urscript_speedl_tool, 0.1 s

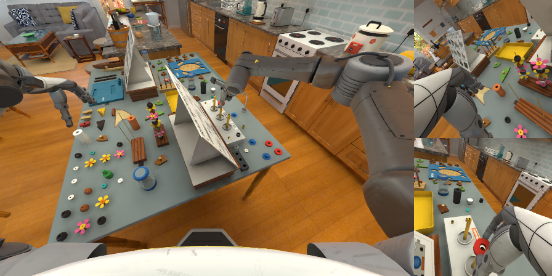R 76 450 617, -29 95 10, 34 0 94, 19, tips 16 25 122, 17 74 123, 7 47 73, -11 44 65. L -436 312 381, 0 100 0, 0 0 -100, 104, tips 9 10 133, 25 -112 135, 7 -113 135, -11 -113 131. Base. Head 0 50. Camera 594, 0 77 64, 100 0 0

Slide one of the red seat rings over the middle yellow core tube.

speedl(in_tool([-0.008, 0.002, 0.025, 0.00, 0.00, 0.00]), a=5) # right
rq_move(245) # right
set_thumb([0.000, 0.000, 0.000]) # right
set_index([0.000, 0.000, 0.000]) # right
set_middle([0.000, 0.000, 0.000]) # right
set_ring([0.000, 0.000, 0.000]) # right
speedl(in_tool([0.000, 0.000, 0.000, 0.00, 0.00, 0.00]), a=5) # left
rq_move(0) # left
set_thumb([0.000, 0.000, 0.000]) # left
set_index([0.000, 0.000, 0.000]) # left
set_middle([0.000, 0.000, 0.000]) # left
set_ring([0.000, 0.000, 0.000]) # left
set_base([0.000, 0.000, 0.00])
set_head([0.00, 0.00])
